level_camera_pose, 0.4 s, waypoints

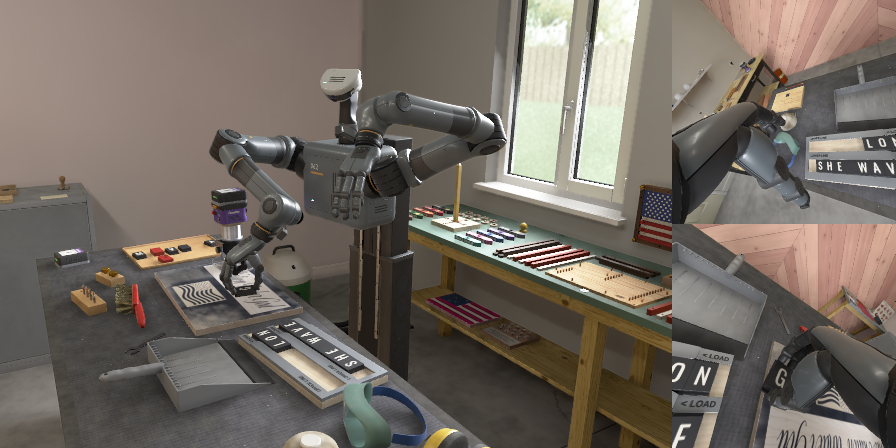R -235 554 1392, 6 100 2, -97 6 -24, 42, tips 17 16 124, 26 75 125, 6 75 124, -13 42 57. L 35 300 1236, 0 100 -1, 38 1 93, 96, tips 17 13 122, 29 -106 123, 6 -107 125, -18 -107 121. Base. Camera 674, 0 27 96, 100 -1 0
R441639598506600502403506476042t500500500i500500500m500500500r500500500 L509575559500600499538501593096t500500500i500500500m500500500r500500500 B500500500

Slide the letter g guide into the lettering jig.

R449654586505600503419506441028t501513498i499493499m500493498r500499501 L509575559500600499539501592096
